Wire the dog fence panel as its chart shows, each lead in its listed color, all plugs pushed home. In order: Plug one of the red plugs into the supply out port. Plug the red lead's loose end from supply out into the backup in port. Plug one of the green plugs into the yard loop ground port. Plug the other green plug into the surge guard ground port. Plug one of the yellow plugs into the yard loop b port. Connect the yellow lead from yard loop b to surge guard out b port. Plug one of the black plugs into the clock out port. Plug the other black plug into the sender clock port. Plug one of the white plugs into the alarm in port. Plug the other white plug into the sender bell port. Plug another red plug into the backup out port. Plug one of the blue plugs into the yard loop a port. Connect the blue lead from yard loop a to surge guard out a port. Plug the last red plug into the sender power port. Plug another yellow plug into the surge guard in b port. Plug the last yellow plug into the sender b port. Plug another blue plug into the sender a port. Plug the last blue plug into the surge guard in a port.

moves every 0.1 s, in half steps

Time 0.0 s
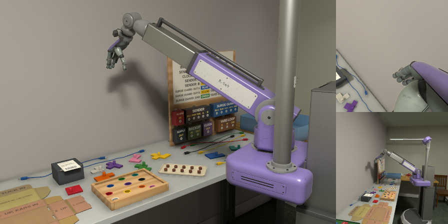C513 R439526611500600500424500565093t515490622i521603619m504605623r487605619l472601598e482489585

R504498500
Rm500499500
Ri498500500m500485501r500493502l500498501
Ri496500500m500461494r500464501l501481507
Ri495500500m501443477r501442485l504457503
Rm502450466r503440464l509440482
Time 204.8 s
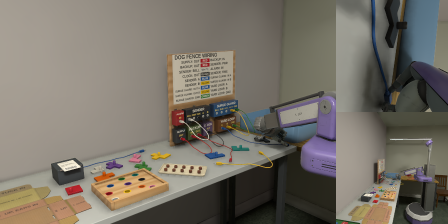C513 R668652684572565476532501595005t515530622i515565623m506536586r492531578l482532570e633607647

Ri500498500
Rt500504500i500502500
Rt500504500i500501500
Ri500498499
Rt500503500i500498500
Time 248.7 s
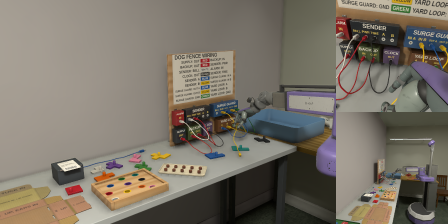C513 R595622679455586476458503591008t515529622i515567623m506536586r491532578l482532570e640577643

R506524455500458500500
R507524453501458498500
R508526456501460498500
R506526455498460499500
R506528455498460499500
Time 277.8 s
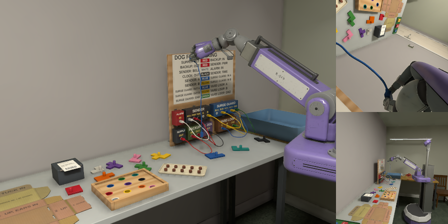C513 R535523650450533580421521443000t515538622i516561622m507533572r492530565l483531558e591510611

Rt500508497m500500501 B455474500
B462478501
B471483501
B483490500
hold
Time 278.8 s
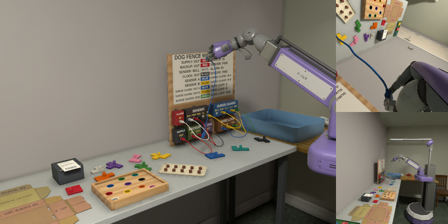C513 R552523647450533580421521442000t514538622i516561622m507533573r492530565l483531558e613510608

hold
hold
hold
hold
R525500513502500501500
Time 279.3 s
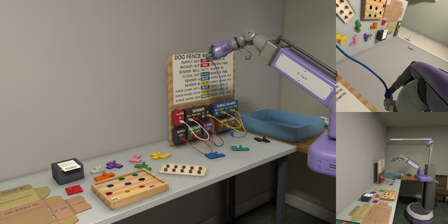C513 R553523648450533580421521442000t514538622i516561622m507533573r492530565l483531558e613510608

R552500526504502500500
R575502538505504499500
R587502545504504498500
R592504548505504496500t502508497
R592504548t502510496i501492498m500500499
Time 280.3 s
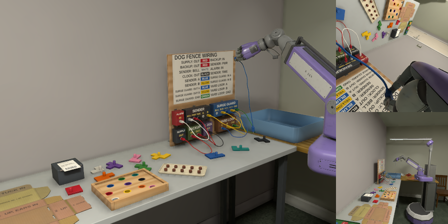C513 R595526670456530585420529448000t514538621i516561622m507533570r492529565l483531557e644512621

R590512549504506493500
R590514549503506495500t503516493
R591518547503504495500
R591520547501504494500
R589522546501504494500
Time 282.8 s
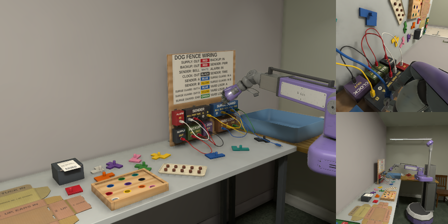C513 R579592701468557576421528445000t514538622i516560622m507533570r492529564l483531557e627554655

R418556509492500498500
R424560510491500495500
R432566513491498495500
R442566514493498496500
R460558516
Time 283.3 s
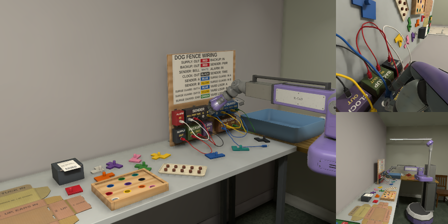C513 R561609704470563572423528443000t514538622i516560622m507533570r492529564l483531557e609565662

R474548512498500499500
R487526506
R497510501t502511496i502491498
Rt501507498i500496499
Rm500500501l500500501
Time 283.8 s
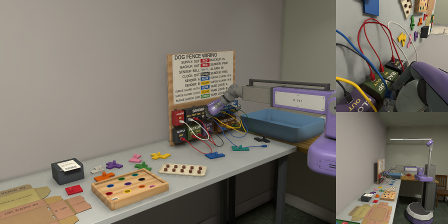C513 R559614705470563572423528443000t514537622i516561622m507533570r492529564l483531557e605571665

Ri500495499r499500499l500500502
Rm500500502
R499496502
R496496507498502499500
R493498512
R492498514498504499500
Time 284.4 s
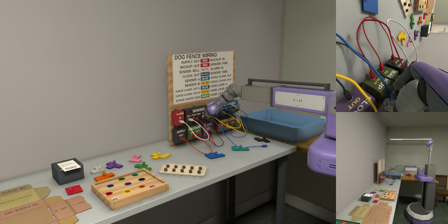C513 R557614707471564571422528444000t514538622i516561622m507533572r492529565l482531558e604570666

R493498512
R494498510
R495498509
R495498509
R495498509500498500500
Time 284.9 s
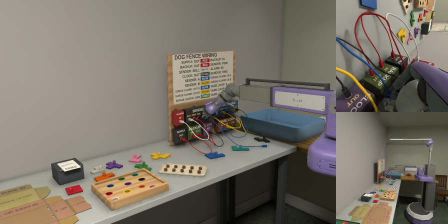C513 R556614710472564571422528444000t514538622i516561622m507533572r492529565l482531558e602570669

R496498511500496500500
R498498508500494500500
R500498504
Rt502509496i501493498
Rt502511495i502491498m500500499l501500500
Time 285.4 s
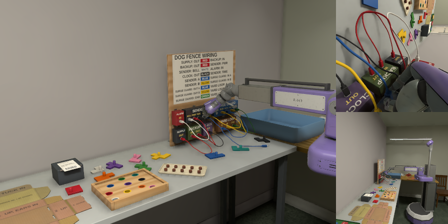C513 R555614711470564570423528442000t514538621i516562622m507533572r492529565l482531558e601570671

Rt502512495i502489497
Rt501506498i501494499m500500498
Rm499500500l501500501
Rt501507497i501491498m500500501l501500502
R500496500t502512495i502486496m500500501l501500501
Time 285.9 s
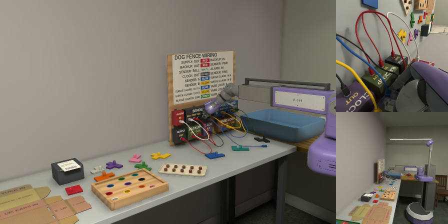C513 R555614711470564570423528442000t514538621i517562622m507533572r492529565l483531558e601570671

R499496502t502513495m500500499
R498496503500498500500t502514495i502486496r500500498l501500500
R497498505499496502500t502516494i501484496
R498500508499494502500t503519492i502481494
R497500510500492500500t503521490i503477492
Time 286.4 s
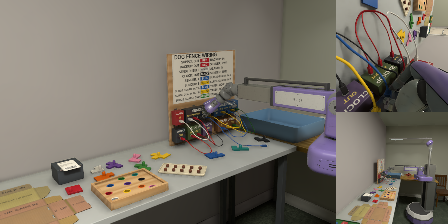C513 R554614712468565569425527440000t515539621i516561622m507533571r492529564l483531557e601570673

R495500513500490500500t503525488i504474491
R493500515500492500500t504527486i505471489
R493502515500492500500t504530483i505469486
R494502517500492500500m500500499
R493504519502494501500t503529484
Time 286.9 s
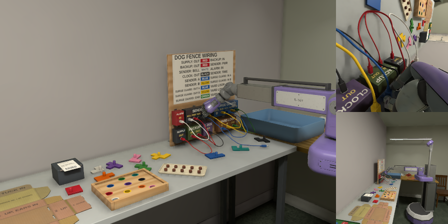C513 R553613713463565566430527434000t517541620i516562622m507533570r492529564l483531557e601570678

R489504522502496501500t502527485
Rt502527485
hold
R491506515
hold
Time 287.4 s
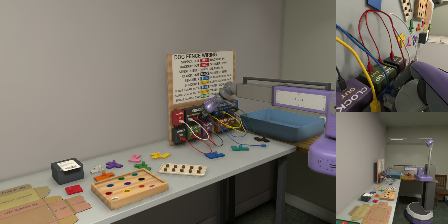C513 R553613714462565566431527433000t519542619i516563622m507533570r492529564l483531557e601570679

hold
hold
hold
hold
hold
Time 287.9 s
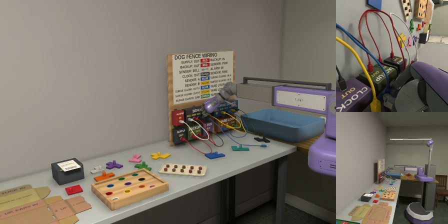C513 R553613714462565566431527433000t520543619i516563622m507533570r492529564l483531557e601570680

hold
hold
hold
hold
hold
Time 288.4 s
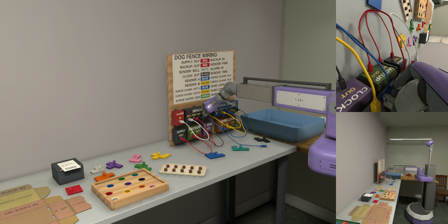C513 R553613714462565566431527433000t520543619i516563622m507533570r492529564l483531557e601570680

hold
R497506505t500522489i505470489
R504504498t500510496i502487497r500500499
R504504498500500500500t501500500i501500500r500500501l501500500
R502502497t501500500i501500500r499500500l499500500
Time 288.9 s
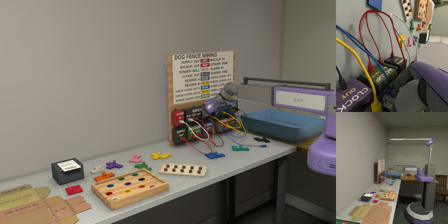C513 R553613714462564566431527433000t520541620i516565623m507533570r492529565l483531557e601570678

Rt500500499i500501500r500500499l499500500
R503498495t500500499r500500499l501500500
R506488494t500499499i500501500l501500500
R509478489i500501500
R516464484500508500500i500501500
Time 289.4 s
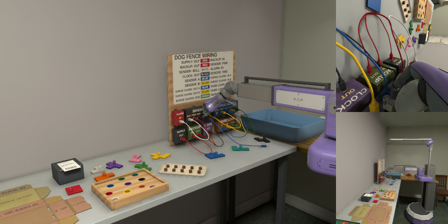C513 R554611713462565566430527434000t519539619i516567623m507533570r492529564l482531557e602568677

R526456480499518502500
R535462477498528503500t500498501m500500502r500500502l500500502
R540476475498536503500t498493502m500501508r500500503
R543490475498540503500t497492502i499500500m500501506r499501509l500501508
R545498476498542503500t497493502m500502510l500500506
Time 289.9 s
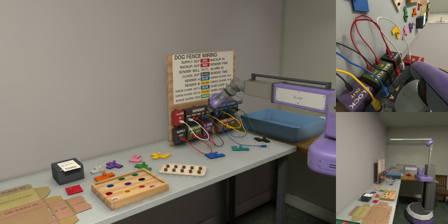C513 R564605707480565573414524455003t517533621i516567623m507533576r492529571l482531562e608563665

R545504476498542503500i500499500m500502506l500501509
R544508477498542503500t498497501i500499500m499503505r500501503l500501506
R545510480498542503500m499501503r500501503l500502506
R545512480498540503500t499499500m500501505r500501503l500501502
R543514479500540504500m500501502l500501502
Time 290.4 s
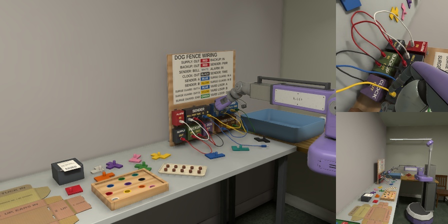C513 R576608702504567574403520487007t515529622i515566623m506536585r491531577l482532569e612565650

R543516479500542504500m500501503
R542516481500542504500
R541518483500542504500
R541520483500540504500
R543520484501542503500
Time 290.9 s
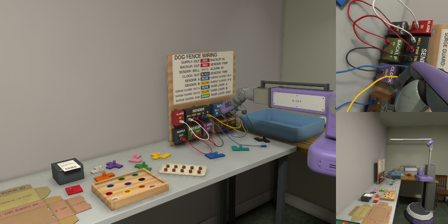C513 R587613698527567569404516522008t515529622i515566623m506537587r491531578l481532570e613570639

R543518484502542504500
R541520483502542504500
R541522483501542505500
R542522485502542504500
R542522485502542504500
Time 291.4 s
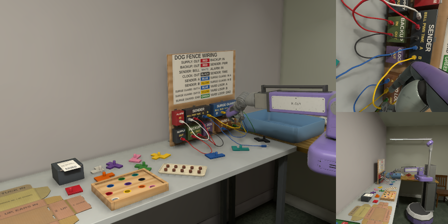C513 R598618693547568556417512555008t515529622i515566623m506537587r491531578l481532570e613575632

R542524485502542504500
R542524485502542504500
R542524485502542504500
R539524486502542504500
R540524487503542502500
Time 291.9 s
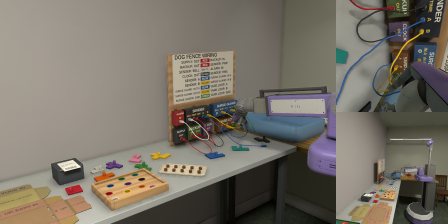C513 R608625689562569538442508581008t515529622i515566623m506537587r491531578l481532570e611581629

R540524487503542502500
R540526487503542502500
R540526487503542502500
R542526488503540502500
R542526488503540502500
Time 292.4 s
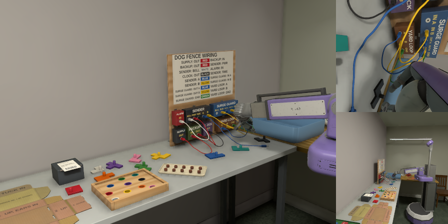C513 R619632685570569516473504596008t515529622i515566623m506537587r491531578l481532570e608587631

R540528487504542500500
R540528487503542499500
R542530488503540499500
R542530488503532499500
R538528488503524499500
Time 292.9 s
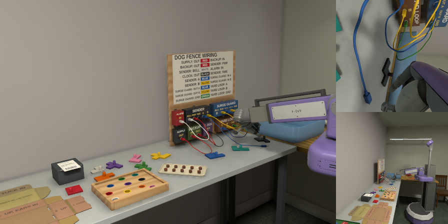C513 R629639681572569496505501600008t515529622i515566623m506537587r491531578l481532570e608594636

R524518491
R509506496500504500500
hold
hold
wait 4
R506516501
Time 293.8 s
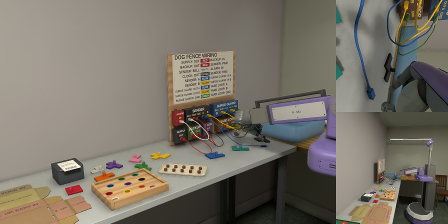C513 R631641681572569493509501600008t515529622i515566623m506537587r491531578l481532570e609596636

R512534503499502502500
R514544504
R511544502
R506536501
R503528499
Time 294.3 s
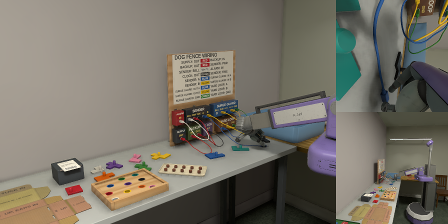C513 R634651681571570492510501600008t515529622i515566623m506537587r491531578l481532570e611604637

R500514500
hold
R501500498
Rt500504500i500498500
Rt500505500i500497500
Rt500505500i500497500
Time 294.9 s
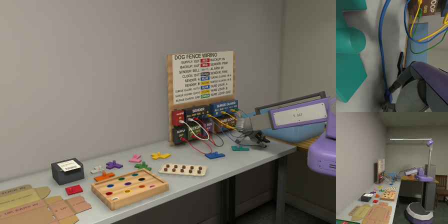C513 R634652681571570492510501600003t514532622i515564623m506537587r491531578l481532570e611606637

Rt501505500i501496499
Rt501504500i501495499
Rt501504500i500499500
Rt501501499i499506501
Rt502507497i500499500m500499498r500500498l501500500
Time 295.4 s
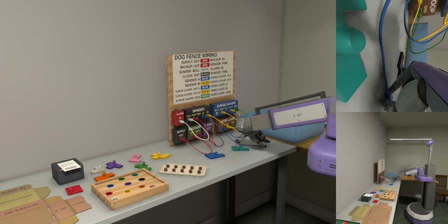C513 R634652681571570492510501600000t515536622i516564623m506537587r491531578l481532570e611606637

Rt502516494i502488497m500498496r500499496l501499496
Rt502517494i502483496m500498496r500499496l502499496
Rt501511497i501490498m500498496r500499496l502500496
Rt501506498i501495499m500498496r500499496l502500496
Rm500498496r500499496l501499496
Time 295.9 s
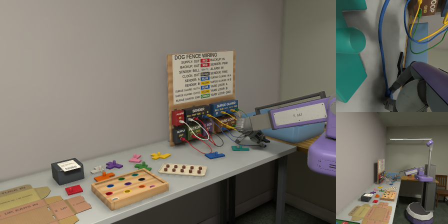C513 R634652681571570492510501600000t515539622i516562622m506534582r492530573l483531563e611606637

Rm501499496r500499496l501499496
Rm501499496r500499496l500500497
R500498500m500499496r500499496
R500490500m500499496r500500496l500500499
R502478501m500499496
R503458502500498500500
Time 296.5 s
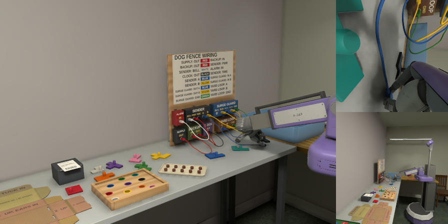C513 R633651681571570492510501600000t515539621i516562622m507533576r492529567l483531559e611604637

R504442505500494500500m500500497r500500497
R503436507500480500500
R500440507498468499500
R499446506498462499500t501508497r500501498
R496450507498460499500t501510496i501493498m500500498r500500497l501500500
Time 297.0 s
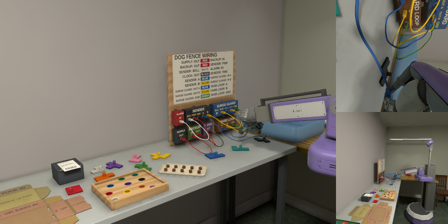C513 R633637683572569505491502600000t515539621i516562622m507533573r492529566l483531559e616592633

R492454509498458499500t501512496i501491498l501500499
R489456510498460499500t502512495i502488497m500500498
R486458512497460501500t502513495i502486497
R485460514497460501500t502514494i502484496
R483462517498458499500m500500499
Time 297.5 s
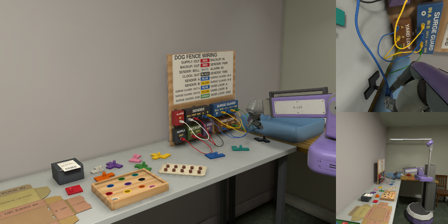C513 R630626687566569528457505590000t515540621i516563622m507533571r492529565l483531557e623582628

R480464518498458499500
R477468519498460499500
R474470520498460499500
R472474520500460500500
R471476522500460500500
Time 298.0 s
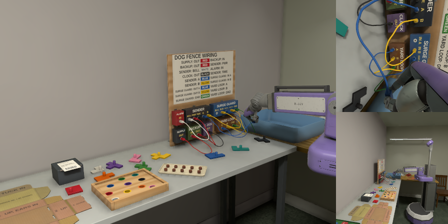C513 R623618693554569548429507570000t515540621i516563622m507533570r492529565l483531557e629576629

R472480523498460499500
R469480524498460499500
R469484524498458499500
R468486525499458497500
R468488525499460497500
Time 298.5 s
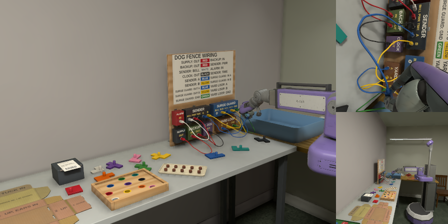C513 R615614699535569563409509541000t515540621i516563622m507533570r492529565l483531557e633572636

R467490524499460497500
R467492524498458499500
R467494524498458499500
R467494527499460497500
R466496526501460498500
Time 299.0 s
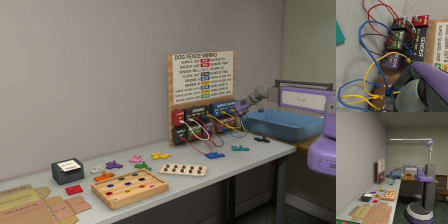C513 R605612706514569571401512508000t515540621i516563622m507533570r492529565l483531557e635570647

R466496526501460498500
R467498527501458498500
R467500527499458497500
R467500527499460497500
R466500526501460498500
